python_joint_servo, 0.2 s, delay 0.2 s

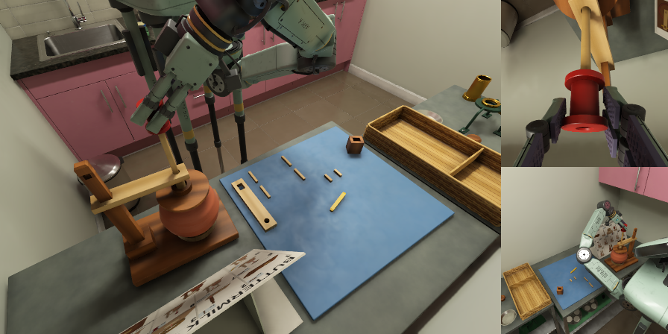R joints -15 114 59 81 37 88 -143, 532 -375 387, -41 -58 -70, 82 -58 0, 38. Torso joints 618. Base. Camera 910 -485 622, -52 44 -73, 67 74 -4
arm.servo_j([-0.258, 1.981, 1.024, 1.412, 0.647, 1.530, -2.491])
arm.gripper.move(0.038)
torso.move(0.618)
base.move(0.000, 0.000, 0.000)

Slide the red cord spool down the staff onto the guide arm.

arm.servo_j([-0.276, 1.946, 1.042, 1.464, 0.660, 1.502, -2.476])
arm.gripper.move(0.000)
